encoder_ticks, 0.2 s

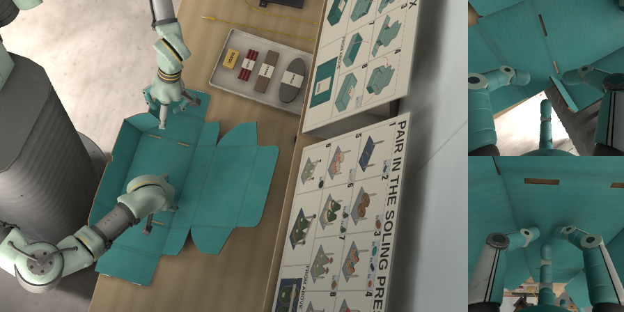R joints 80 18 -99 83 -110 73 67, 522 7 21, -2 29 -96, -91 38 14, 23, tips 0 -19 146, 17 10 147, -16 10 147. L joints 101 50 -124 109 -91 56 -43, 451 207 65, -2 -35 -94, 24 -91 33, 49, tips 0 33 133, 28 -16 133, -28 -16 133. Torso joints 335. Base. Camera 804 -390 1593, -8 34 -94, 94 33 4
2958,2251,926,2993,796,2883,2812,23,0,-19,146,17,10,147,-16,10,147,3198,2620,639,3289,1016,2689,1560,49,0,33,133,28,-16,133,-28,-16,133,335,0,0,2048

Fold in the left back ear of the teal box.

2945,2249,924,2987,795,2876,2810,40,0,-25,149,33,20,152,-17,10,147,3194,2659,641,3253,1033,2704,1738,49,0,33,134,28,-16,133,-28,-16,133,335,0,0,2048
